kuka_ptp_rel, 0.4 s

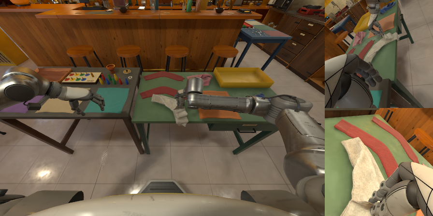R joints 57 49 -71 117 40 -74 71, 611 -118 871, -12 -3 -99, 97 21 -13, 0, tips 17 43 135, 27 54 136, 6 53 136, -11 52 131. L joints 8 87 -4 135 99 -58 -15, 461 342 1000, 0 0 -100, -50 87 0, 69, tips 12 -8 134, 25 -94 135, 7 -93 135, -11 -94 131. Torso joints 720. Base. Head 0 50. Camera 132 1 1415, 64 0 -77, 0 -100 0

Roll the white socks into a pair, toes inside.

R: PTP_REL {A1 3.86, A2 -5.13, A3 -0.22, A4 -12.23, A5 12.82, A6 0.06, A7 -7.99}
L: PTP_REL {A1 -0.10, A2 0.07, A3 0.10, A4 0.10, A5 0.00, A6 0.05, A7 0.06}
L: GRIP(69.3)
